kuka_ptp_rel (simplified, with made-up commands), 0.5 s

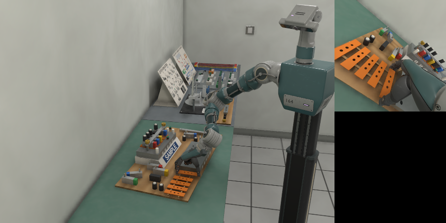R joints 4 54 -33 111 9 -91 104, 413 -354 34, 0 -2 -100, 42 -91 2, 91, tips 15 -5 124, 24 100 125, 7 101 125, -10 40 59, -22 40 53. Torso joints 842. Base. Camera 1581 572 959, -69 -62 -38, -67 74 -1

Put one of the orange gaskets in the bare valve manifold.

PTP_REL {A1 0.52, A2 2.16, A3 2.37, A4 4.33, A5 2.88, A6 -3.73, A7 -1.10}
GRIP(75.9)
SET_thumb({thumb_x -0.1, thumb_y -1.0, thumb_z -0.2})
SET_ring({ring_x 0.1, ring_y 1.0, ring_z -0.4})
